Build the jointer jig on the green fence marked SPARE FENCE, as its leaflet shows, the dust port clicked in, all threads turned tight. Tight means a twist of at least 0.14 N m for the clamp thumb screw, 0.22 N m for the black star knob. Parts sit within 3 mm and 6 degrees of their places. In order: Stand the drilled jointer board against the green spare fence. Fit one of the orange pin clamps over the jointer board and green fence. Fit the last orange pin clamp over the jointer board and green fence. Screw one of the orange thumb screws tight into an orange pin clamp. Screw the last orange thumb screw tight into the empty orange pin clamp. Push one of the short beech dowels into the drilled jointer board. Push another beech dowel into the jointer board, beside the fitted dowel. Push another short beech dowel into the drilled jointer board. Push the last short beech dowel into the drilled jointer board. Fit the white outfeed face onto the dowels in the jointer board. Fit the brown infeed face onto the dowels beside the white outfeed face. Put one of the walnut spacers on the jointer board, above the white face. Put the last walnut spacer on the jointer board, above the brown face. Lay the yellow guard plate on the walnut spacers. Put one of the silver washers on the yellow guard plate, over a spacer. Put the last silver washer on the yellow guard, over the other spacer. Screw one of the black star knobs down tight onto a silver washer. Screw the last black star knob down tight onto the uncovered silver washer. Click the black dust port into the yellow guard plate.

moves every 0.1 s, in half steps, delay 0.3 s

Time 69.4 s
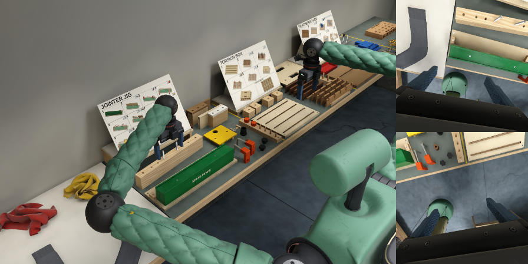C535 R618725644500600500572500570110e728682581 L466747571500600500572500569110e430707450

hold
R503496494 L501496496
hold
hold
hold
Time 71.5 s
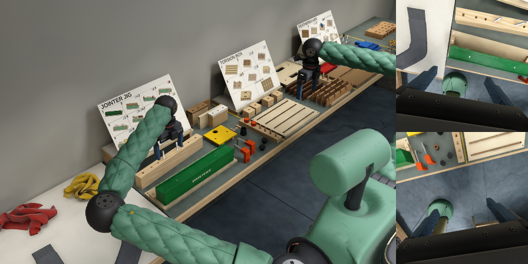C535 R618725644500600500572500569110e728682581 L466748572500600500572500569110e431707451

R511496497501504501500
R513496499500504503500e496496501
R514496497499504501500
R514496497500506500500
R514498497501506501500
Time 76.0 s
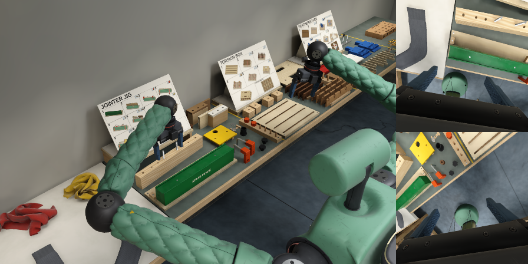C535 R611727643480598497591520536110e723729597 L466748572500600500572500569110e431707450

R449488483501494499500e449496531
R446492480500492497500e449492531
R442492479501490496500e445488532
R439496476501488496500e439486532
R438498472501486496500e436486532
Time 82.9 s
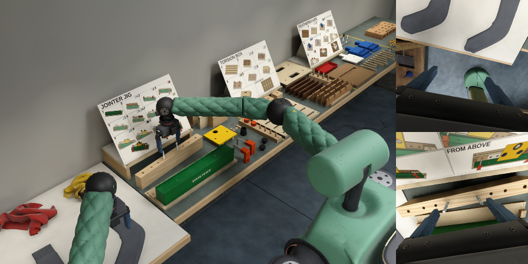C535 R460785630500600500567500575110e586728611 L426748463500600500572500569110e436721340

R504518499
R503508500
hold
hold
R503496500501502501473
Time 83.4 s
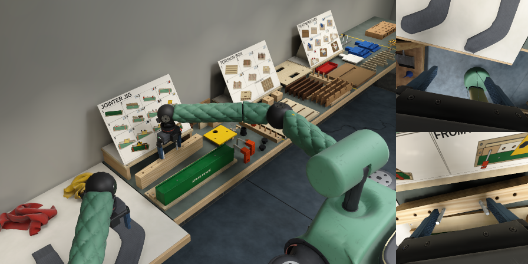C535 R461793630500600500567500575110e586732611 L426748463500600500572500569110e436721340

hold
R504498499500500500500
hold
hold
hold
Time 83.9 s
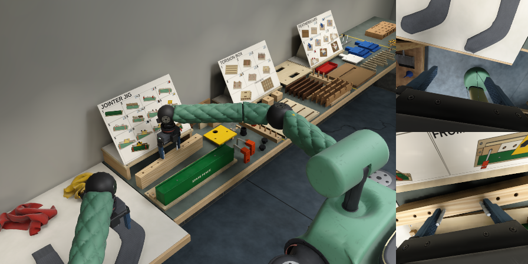C535 R460794630500600500567500574097e587732611 L426748463500600500572500569110e436721340

R506490497
R510480493
R523466483500502500500
R535456470
R552448459500504500500e533480513
R562448449499506501500e545480517
R565464449499506501500e541492516
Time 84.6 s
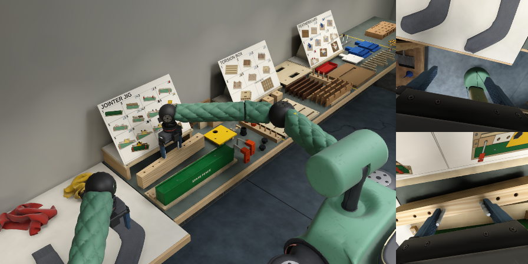C535 R464789626500600501568499573097e592730613 L426748463500600500572500569110e436721340

R561480451500504500500e538502513 Le493502513
R548496460e528508509
R533502473500502500500e513510504
R520514486e500512500
R508510494
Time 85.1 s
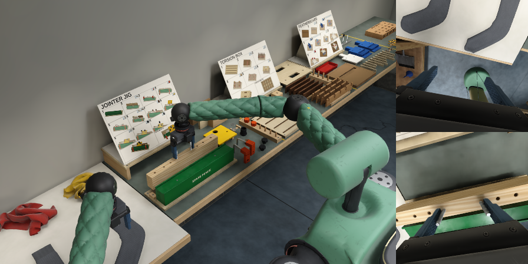C535 R479782613500600501571499570097e607726618 L426747463500600500572500570110e436721340

R504502499
hold
hold
hold
hold
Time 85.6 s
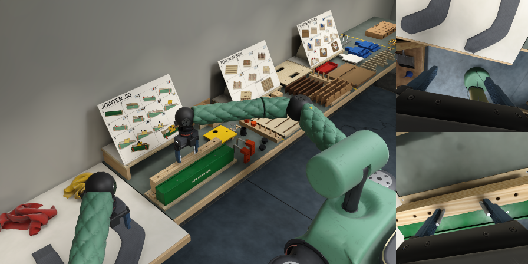C535 R482786611500600501572499570097e609727619 L426748463500600500572500569110e436722340

hold
R504494499
R506494500499502501500
R507496499
R507498499
R507502496499500499500
R507504496
R506506497
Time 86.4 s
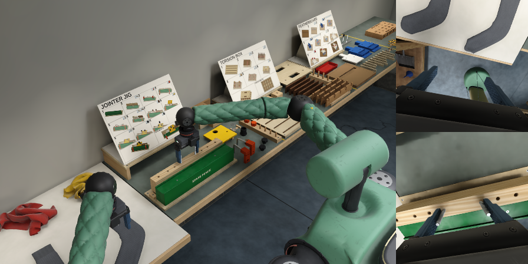C535 R483786611500600500572500569097e610728619 L427748463500600500572500569110e436722340

R507508499
R506508497
R504506499
R504502499
R506500497
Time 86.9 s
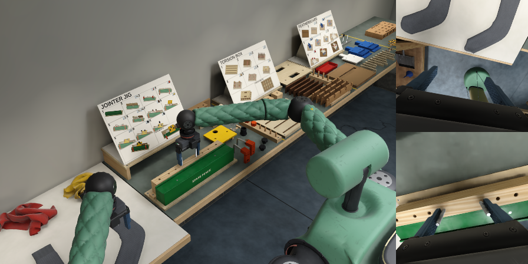C535 R483790610500600499572500569097e610730619 L426748463500600500572500570110e436722340

hold
hold
R504500499
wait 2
R504502499499502499513
hold
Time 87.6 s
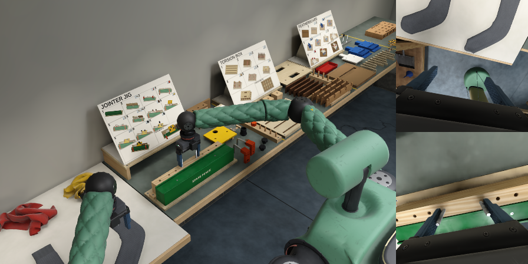C535 R483791610500600500572500569097e610730619 L427748462500600500572500569110e436721340

hold
hold
R503498500499500501500
hold
R504498499500500500500
hold
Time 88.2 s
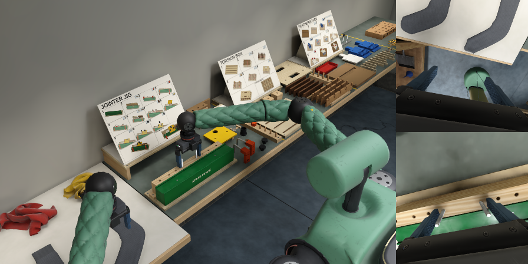C535 R484791610500600499573500569110e610731619 L426748463500600500572500569110e436722340

hold
hold
R503488500
R503478500
R503464500
R503452500e484480496
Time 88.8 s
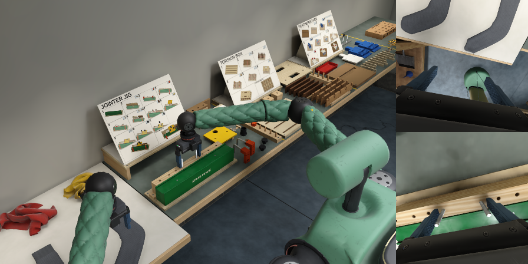C535 R484791610501600499573500569110e610731619 L426748463500600500572500569110e436722340

R506438500e489472497 Le494498511
R510432501500500500460e492472497
R523440508500502500460
R540458514500502500460
R558476521500502500460
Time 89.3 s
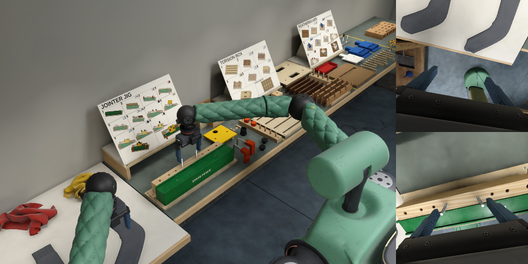C535 R484779610500600499573500569110e611723619 L426747463500600500572500569110e436721340

R575494527500504500478
R593510534500506500500
R602522537500506500500e586514510
R607530540500506500500e592518507
R606530538500506500500e591520503
